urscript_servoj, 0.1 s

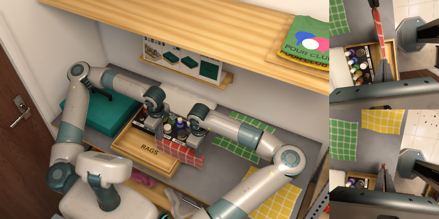R joints 104 31 -87 121 -75 93 1, 475 -100 197, 0 0 -100, -100 0 0, 4. L joints 106 30 -90 121 106 -90 0, 475 90 198, 0 -1 -100, -100 1 0, 2. Torso joints 625. Base. Camera -209 -431 1404, 52 37 -77, 51 -86 -7
servoj([1.8164, 0.5470, -1.5193, 2.1142, -1.3020, 1.6189, 0.0115]) # right
rq_move(247) # right
servoj([1.8567, 0.5316, -1.5659, 2.1082, 1.8537, -1.5675, 0.0015]) # left
rq_move(250) # left
set_torso([0.625])
set_base([0.000, 0.000, 0.0000])

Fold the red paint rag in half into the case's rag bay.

servoj([1.8200, 0.4419, -1.5165, 2.0943, -1.2988, 1.6017, 0.0945]) # right
servoj([1.8569, 0.6373, -1.5598, 2.1740, 1.8621, -1.5902, -0.0350]) # left
rq_move(249) # left
set_base([0.000, 0.000, -0.0001])
